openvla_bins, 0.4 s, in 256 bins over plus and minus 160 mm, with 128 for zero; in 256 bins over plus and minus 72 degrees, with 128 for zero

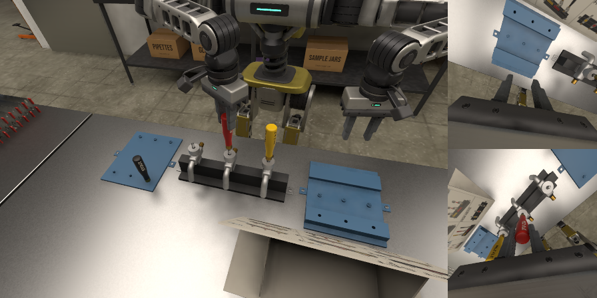R 7 -69 607, 7 68 73, -62 -54 57, 26. L 325 -36 603, 7 68 73, -99 -4 14, 40. Base. Camera 1498, -8 -68 -73

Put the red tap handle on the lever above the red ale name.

128 131 130 128 128 128 2 128 128 128 128 128 128 92 128 128 128
